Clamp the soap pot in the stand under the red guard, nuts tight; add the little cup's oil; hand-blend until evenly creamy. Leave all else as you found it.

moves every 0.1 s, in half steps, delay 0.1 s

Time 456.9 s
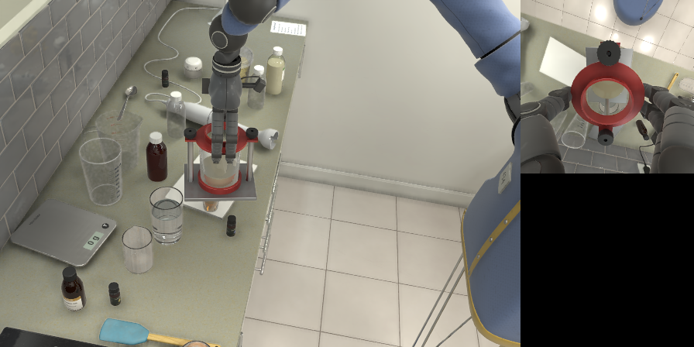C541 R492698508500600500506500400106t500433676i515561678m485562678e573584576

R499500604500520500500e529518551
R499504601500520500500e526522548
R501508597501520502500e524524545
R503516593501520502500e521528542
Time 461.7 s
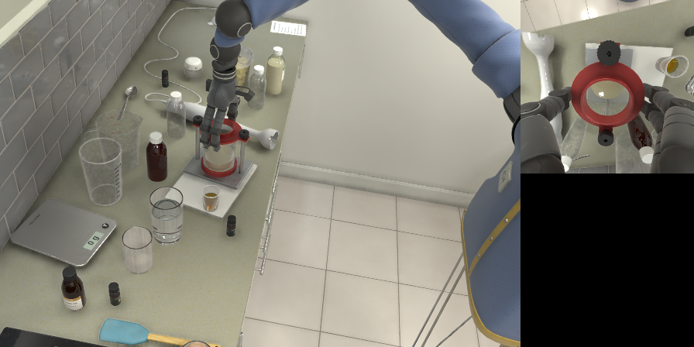C541 R490740566501600502461502408106t500433676i515561678m485562678e583614608

Re499502498
R503486497e497506500
R503490497e498508501
R503508497t500524500i500481500m500482500e500508503
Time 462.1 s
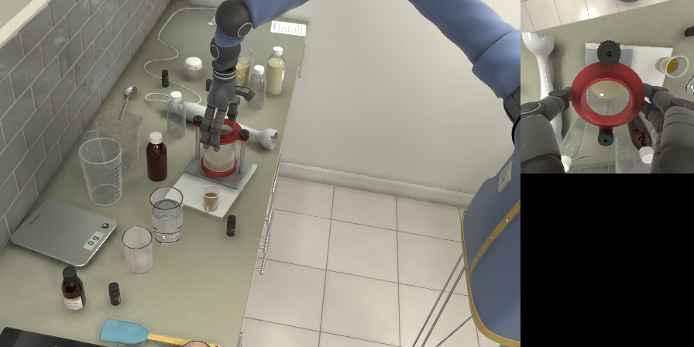C541 R490740566500600502461502408106t500433676i515561678m485562678e583615608

Rt500505500i500495500m500496500
Rt500499500i500501500m500501500
Rt500498500i500502500m500502500
Rt500497500i500503500m500503500
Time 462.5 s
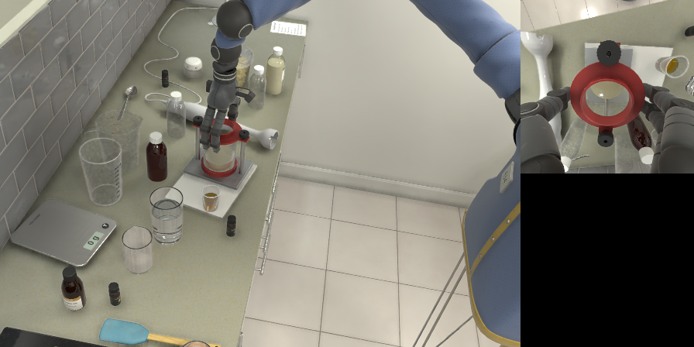C541 R490740566500600502461501408110t500431676i515563677m485564678e583614607

Rt500496500i500506500m500505500
Rt500490500i500514500m500513500
Rt500492500i500512500m500511500
hold
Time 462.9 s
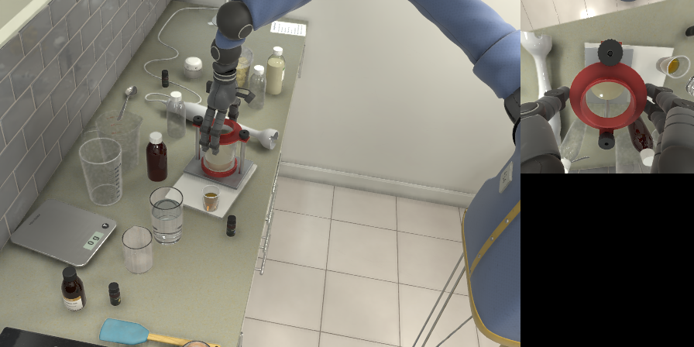C541 R490741566500600501461501408126t500424676i515572678m485572678e583615608

Rt500499500
hold
hold
hold
hold
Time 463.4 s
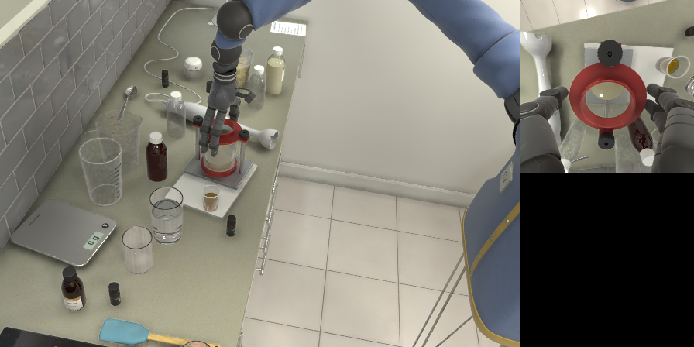C541 R490741566500600501461501408133t500421676i515577678m485577678e583615608

R503490497
R503474497
R502454496
R502430496
R502420496e512466493
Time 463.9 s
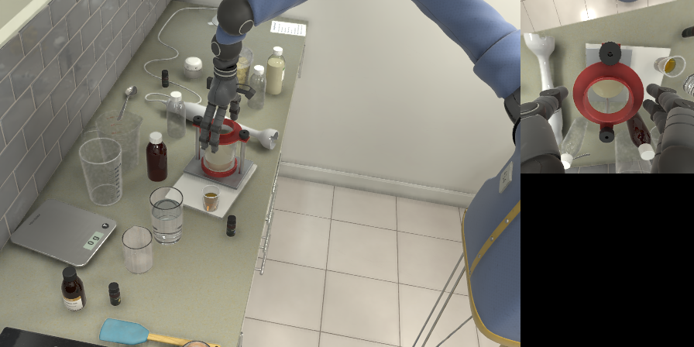C541 R490737566500600501461501408133t500421676i515577678m485577678e584613608

R502428496e509468492
R502450496e504478492
R502474499
hold
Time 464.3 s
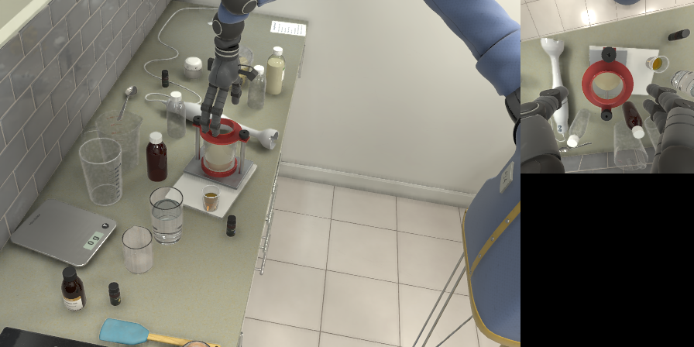C541 R490723565500600501461501408133t500421676i515577678m485577678e587606607

hold
hold
hold
hold
hold
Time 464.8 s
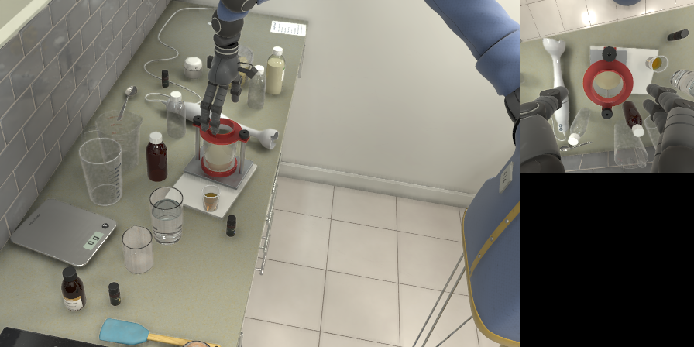C541 R490722566500600501461501408133t500421676i515577678m485577678e587605607

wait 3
R502498499
hold
R502498496
R502498496
hold
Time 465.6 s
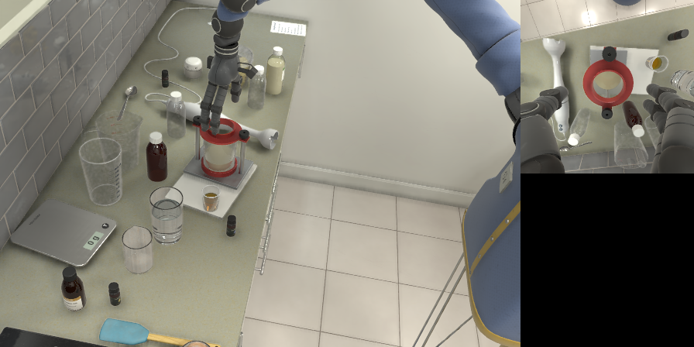C541 R490723566500600501461501408133t500421676i515577678m485577678e587606607

R504496492501502502500t500508500i500493500m500494500
R507496471503502507500t500514500i500487500m500488500
R513498446508502517500i500487500m500488500
R519498418512504524500t500508500i500487500m500488500
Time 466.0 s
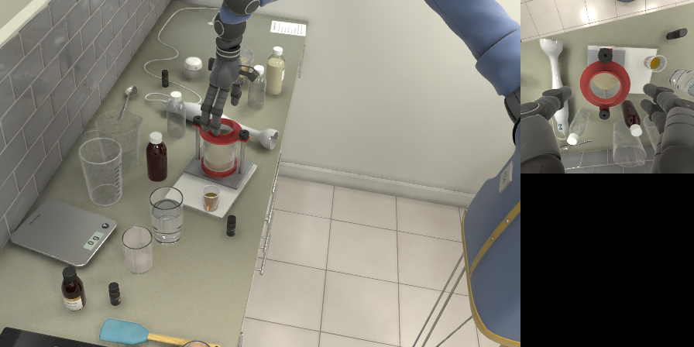C541 R491723562497600503460501408115t500430676i515568678m485569678e588606607

R524500399515506529500t500504500i500487500m500488500e493488488
R523500389516506533500t500504500i500487500m500488500e479482474
R523504389516504533500t500506500i500487500m500488500e464484462
R523508394515504531500t500508500i500495500m500490500e450486448
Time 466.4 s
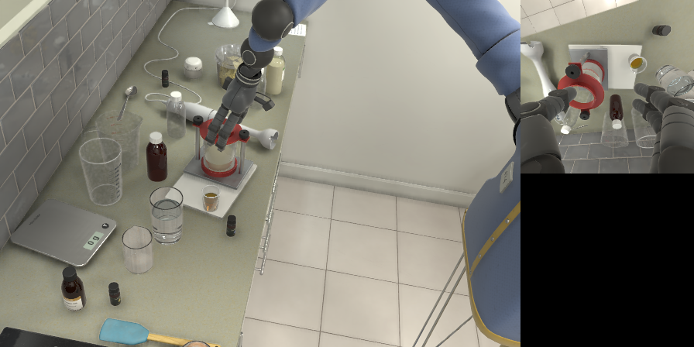C541 R495723542475596514456502410095t500437676i515553678m485555678e586602604

R522522403515504531500t500509500i500495500m500495500e436492433
R518550421515504531500t500510500m500496500e424510428
R515578442515504531500t500509500e412534422
R512594457514506533500t500503500i500494500m500494500e401552413
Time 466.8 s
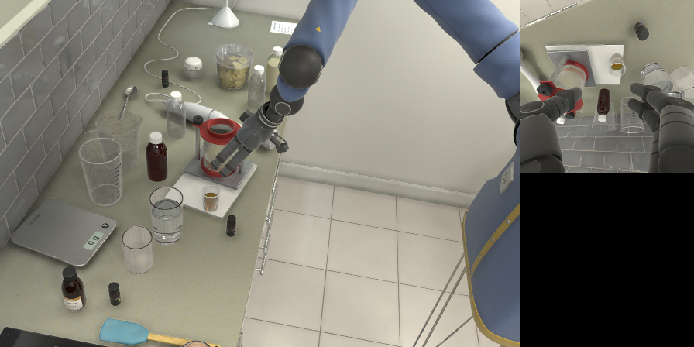C541 R498731524455585526452502412078t500447676i515547678m485548678e573600589

R509592467514504533500t500501500i500499500m500499500e401562405
R508576475511502527500t500505500i500497500m500497500e418558414
R509552482508502517500t500502500i500502500m500502500
R507522492
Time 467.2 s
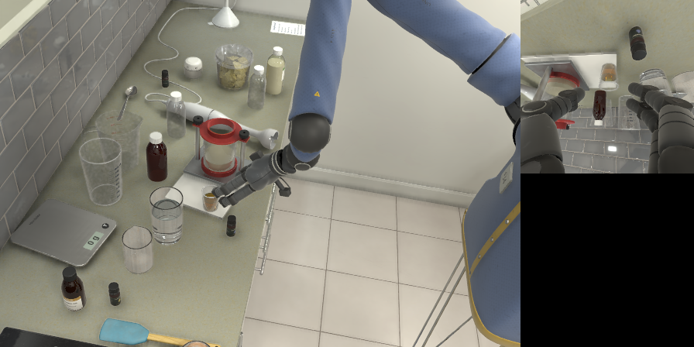C541 R499749518440572534450499413070t500452676i515545678m485545678e553610570

hold
R503496500501500502500m500501500
R502498499
hold
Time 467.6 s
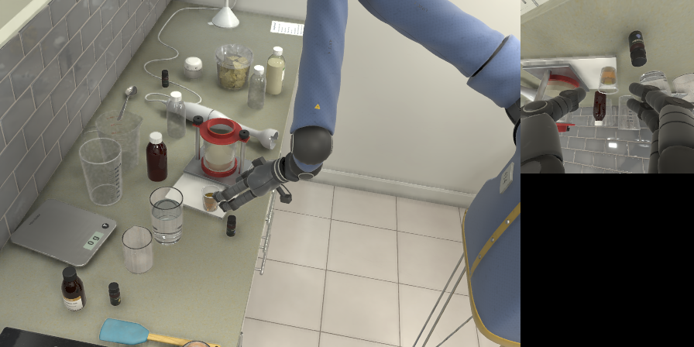C541 R500750518438570535450498414071t500452676i515546678m485546678e549613565

hold
hold
hold
R490510503
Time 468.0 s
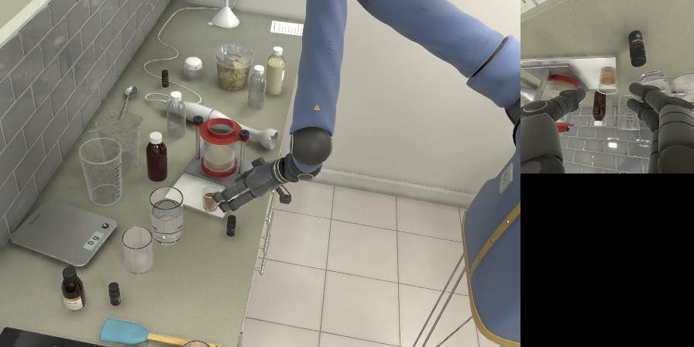C541 R499750518438570535450499414071t500452676i515546678m485546678e549613564

R476526509
R466538515
R464540516
R470534517
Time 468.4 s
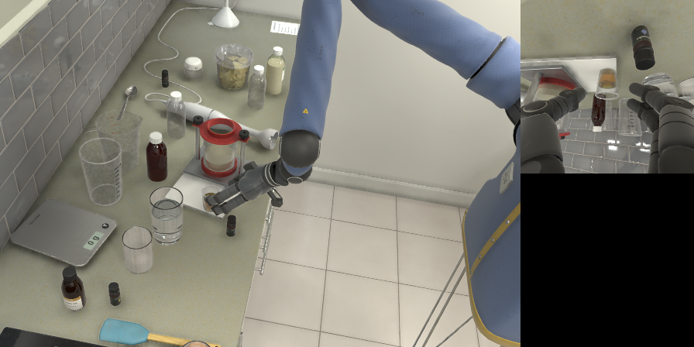C541 R494757520438571535449499414071t500452676i515546678m485546678e549618567

R477528513e503528523
R482518509e504518517
R488512504
R496506501
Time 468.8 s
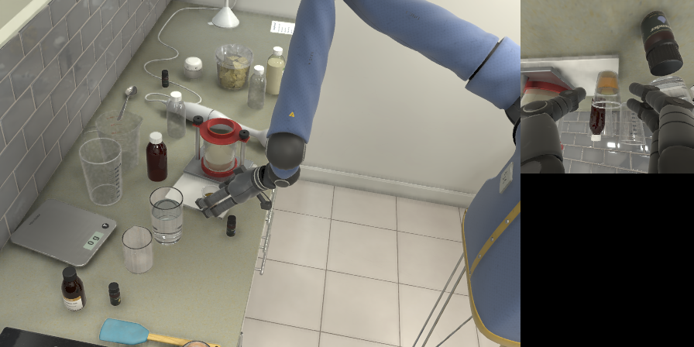C541 R488762523438570535450499414071t500452676i515546678m485546678e548624570

hold
hold
hold
hold
Rt500505500i500495500m500495500
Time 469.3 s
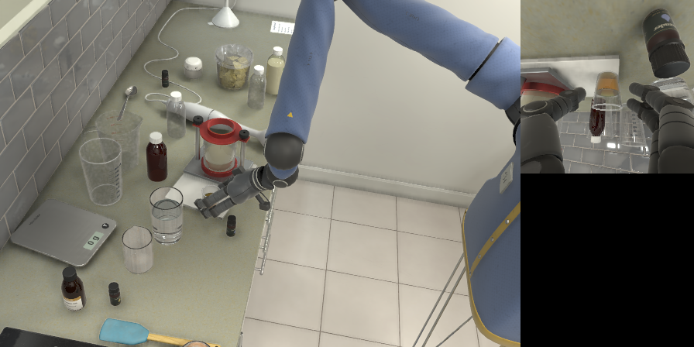C541 R488763524438570535450499414071t500452676i515546678m485546678e549625571

hold
Rm500495500
Rt500505500i500495500m500495500
Rt500505500i500495500m500495500
Rm500495500
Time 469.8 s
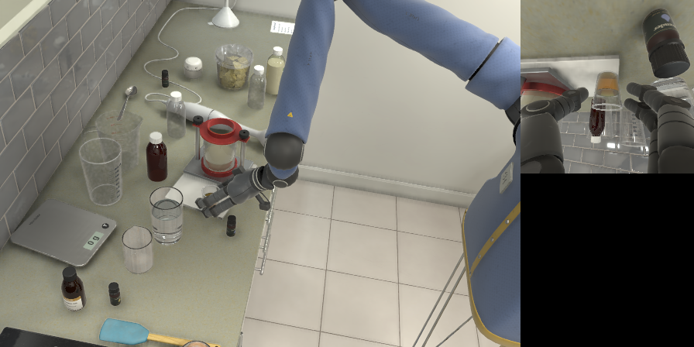C541 R488763524438570535450499414061t500457676i515541678m485541678e549625571

Rt500504500i500495500m500495500
Rt500504500i500495500m500495500
Rt500504500m500495500
Rt500504500i500496500m500495500
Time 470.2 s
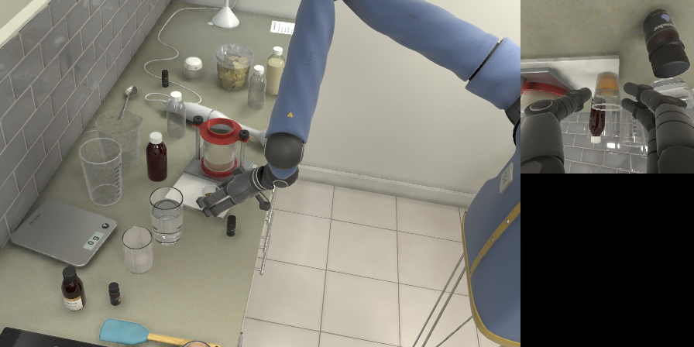C541 R488763524438570535450499414051t500462676i515536678m485535678e549625571

Rt500504500i500496500m500495500
Rt500504500i500496500m500495500
Rt500499500i500496500m500499500
Ri500496500m500501500
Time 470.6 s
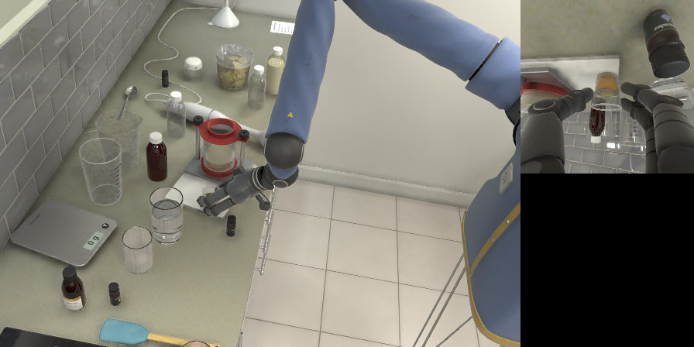C541 R488763524438570535450499414042t500466676i515531678m485531678e549625571

R502498499i500496500
Ri500496500
Ri500501500m500499500
Rt500504499i500499499m500496499
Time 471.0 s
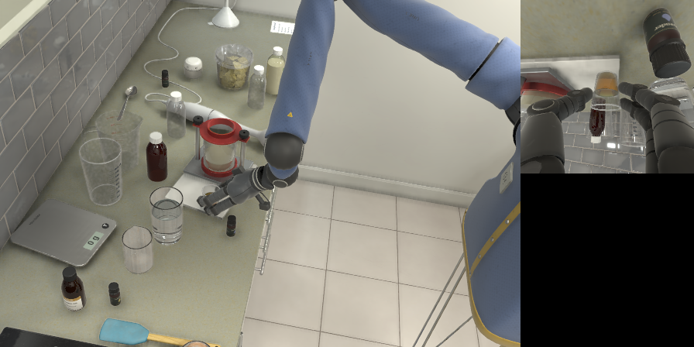C541 R488763524438570535450499414043t500464676i515527678m485532678e549625571

Rt500508499i500496499m500493499
Rt500509498i500494498m500493498
R502492496
R503484497t500508498i500493498m500493498
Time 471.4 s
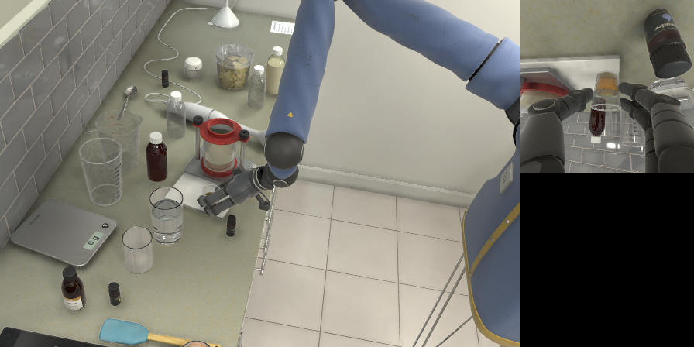C541 R488763524438570535450499414039t500466676i515527677m485530678e549625571

R503470497i500493499
R503456500
R503442503i500494499e524462520
R503428507e532452523
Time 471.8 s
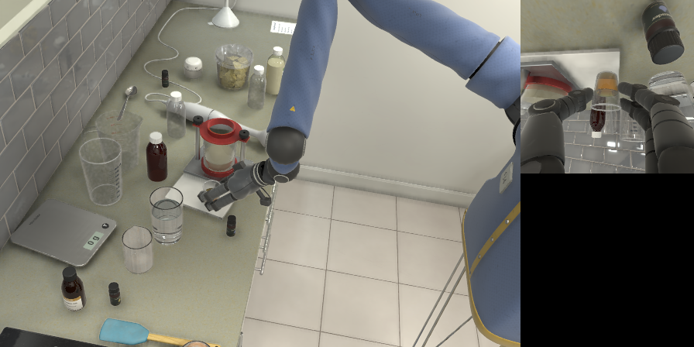C541 R488758524438571535450499414039t500466676i515526678m485530678e550621572

R504416512e541446531
R506408521e551444541
R508408532e559446550
R511414542e566454560
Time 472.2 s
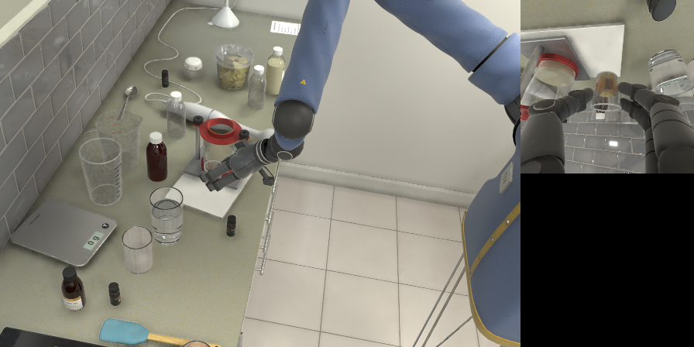C541 R489742527438570535450498413039t500466676i515526678m485530678e559609578

R511424552e572466567
R513436561e579478575
R514448568e580490577
R516460567e576500575
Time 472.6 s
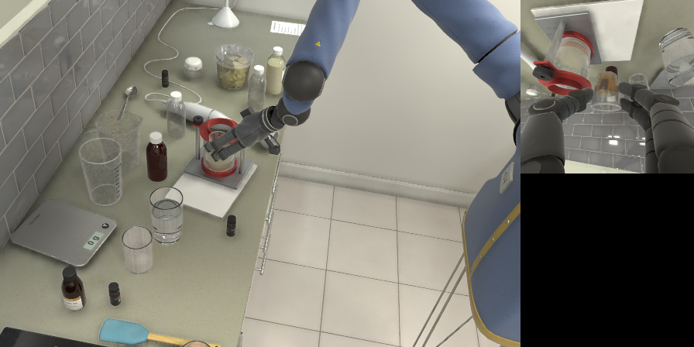C541 R491726539438571535450499413039t500466676i515526678m485530678e574600591

R515472560e567508567
R511482552e556512557
R510490541e545520549
R507494528e534528542
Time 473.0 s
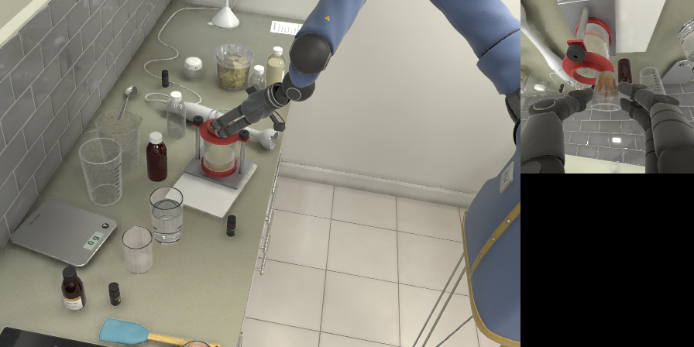C541 R493720552438571535450498413039t500466676i515526678m485530678e587600604

R506496513e521530532
R504496505e511522520
Re505510509
hold
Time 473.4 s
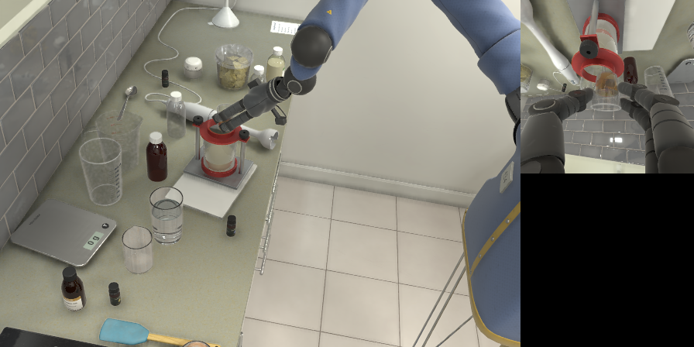C541 R494720557438571535450499414039t500466676i515526678m485530678e592604609

hold
R502494496493500498500e521522526
R502492496483500495500e540540547
R503490497474500493500e561558566
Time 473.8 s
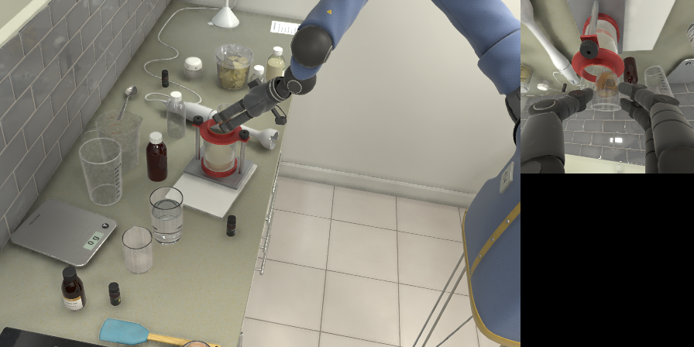C541 R494720557439571534450498414039t500466676i515526678m485530678e593605610

R504490499467500491500e568560566
R502490499464500488500e572548560
R499488496463498489500e570540552
R499490496463498489500
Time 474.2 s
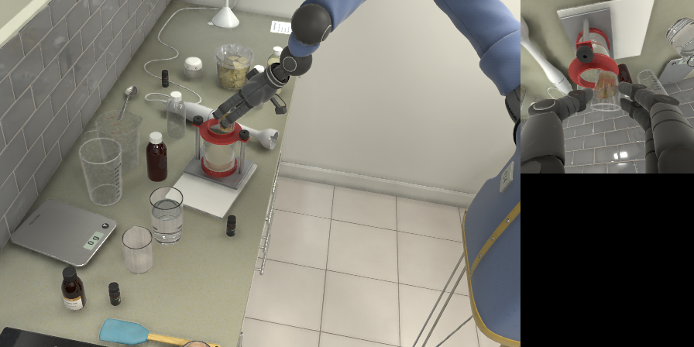C541 R495719557444581518448483416039t500466676i515526678m485530678e605614622

R500492497463500489500
R500494500463500489500
R501494502461498490500
R501498502461498490500
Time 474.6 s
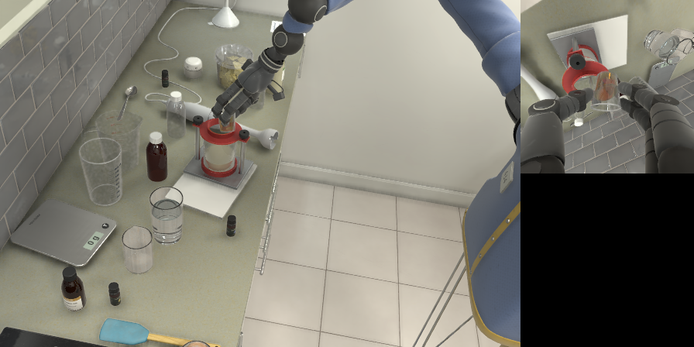C541 R494718556451587495446466423039t500466676i515526678m485529678e616621630

R500498503463500489500
R498500501466500489500e531530519
R500502503467500491500
R500500503470500491500
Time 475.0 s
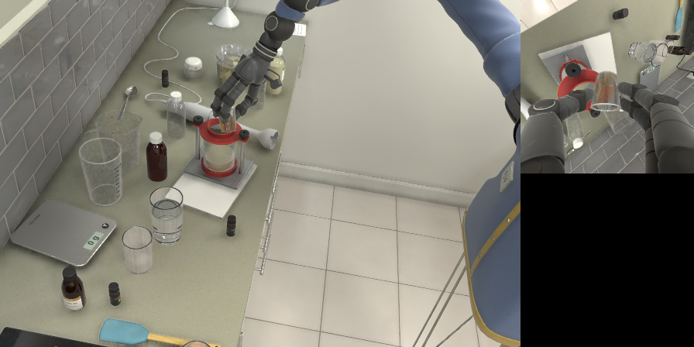C541 R494718556459587472443451434039t500466676i515526678m485529678e623629635

R501502504471500493500
R500502503474498493500
R501504504474500493500
R500504503475500492500
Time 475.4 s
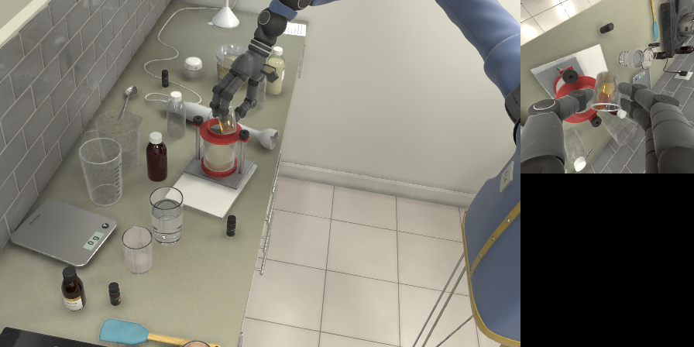C541 R494719557464581454440442445039t500466676i515526678m485529678e627635637

R500506503477500493500
R500504503477500493500
R501504504475500494500
R501504504475500494500
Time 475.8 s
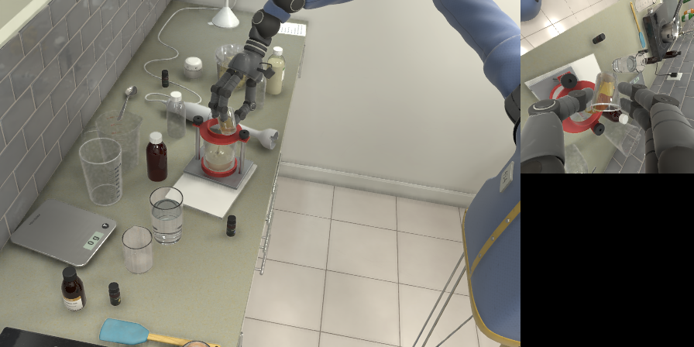C541 R494721558468574441436437456039t500466676i515526678m485529678e628640638

R501506504475500492500e501522504
R500504503475500492500
R498500504477500493500
R499498506477500493500
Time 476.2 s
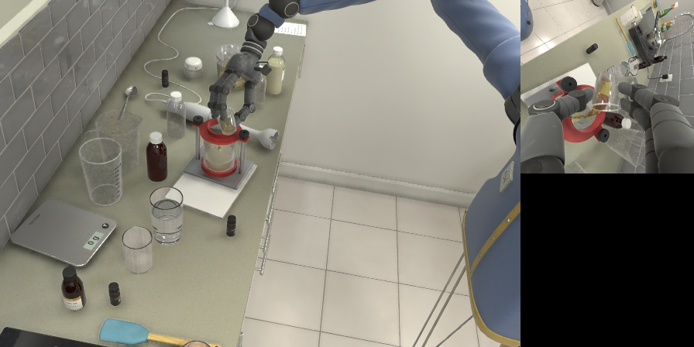C541 R493722559472564428432434467039t500466676i515526678m485529678e629644639

R501496504475500494500
R500494503475500494500
R501496504475500492500
R499496506475500492500
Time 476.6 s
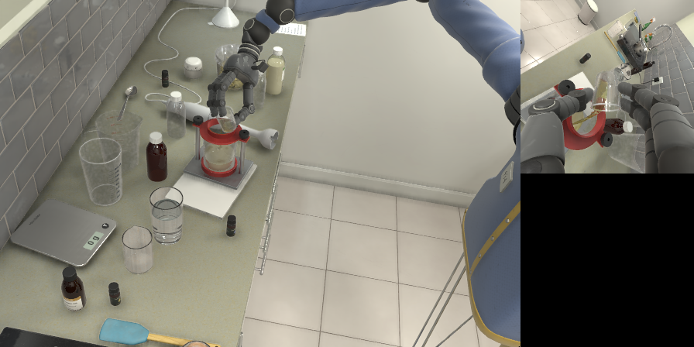C541 R493721560475552418429433479039t500466676i515526678m485529678e629650640

R498496504477500493500
R498496504475500494500
R500498503475500494500
R501498504474500493500
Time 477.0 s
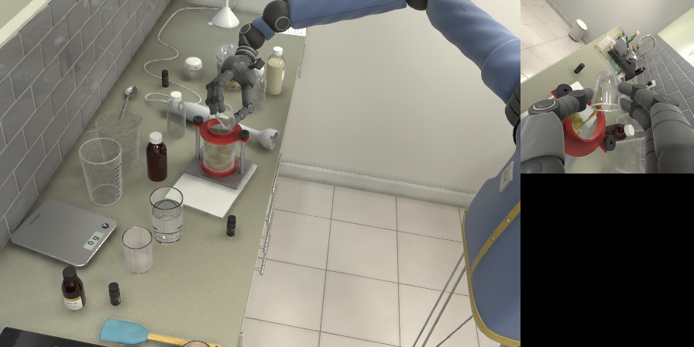C541 R492721562478538410425434491039t500466676i515526678m485529678e629657640

R501498504477500493500
R501498504479500494500
R501498502483502495500
R500498500
